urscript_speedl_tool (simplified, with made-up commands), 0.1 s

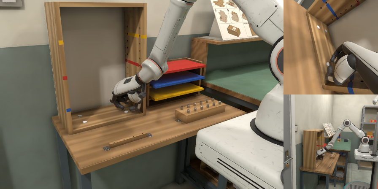R -67 451 1016, 6 92 38, -94 -8 33, 10, tips 24 44 155, 25 89 157, 8 62 105, -14 57 93, -31 55 85. Base. Camera 480, 0 35 94, 100 0 0

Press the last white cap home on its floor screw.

speedl(in_tool([-0.004, -0.043, -0.013, -0.09, -0.42, -0.09]), a=5)
rq_move(237)
set_thumb([0.000, 0.000, 0.000])
set_index([0.000, 0.000, 0.000])
set_middle([0.000, 0.000, 0.000])
set_ring([0.000, 0.000, 0.000])
set_little([0.000, 0.000, 0.000])
set_base([0.000, 0.000, 0.00])
